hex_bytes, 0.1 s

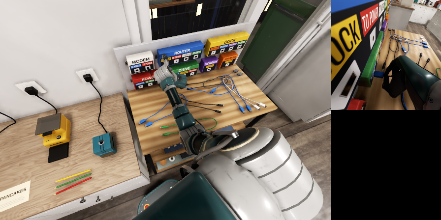R 73 614 589, -10 90 42, 99 4 15, 0, tips 15 38 106, 19 53 108, 6 45 62, -10 43 56, -22 42 51. Base. Head -34 57. Camera 664, 0 84 54, 100 0 0

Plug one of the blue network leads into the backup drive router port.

7F88017F6800800800FFF800800800800800800800800800800800800800800800800800800800800
